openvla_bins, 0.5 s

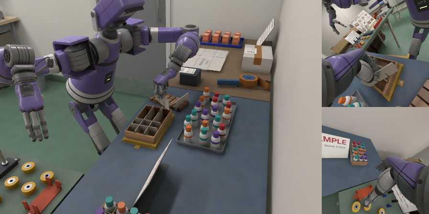R -370 57 800, 2 85 53, 40 48 -78, 96, tips 15 -12 123, 21 106 124, 4 106 125, -13 107 122. L 3 -57 1234, 0 87 49, 84 -27 47, 0, tips 15 -40 124, 24 -53 125, 6 -53 125, -10 -43 56. Base. Camera 741, -2 -85 -53

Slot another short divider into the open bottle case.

128 128 128 128 128 128 255 128 128 128 128 128 128 128 128 128 128 128 128 112 136 107 123 66 88 0 128 128 128 128 128 128 128 128 128 128 128 128 128 128 128
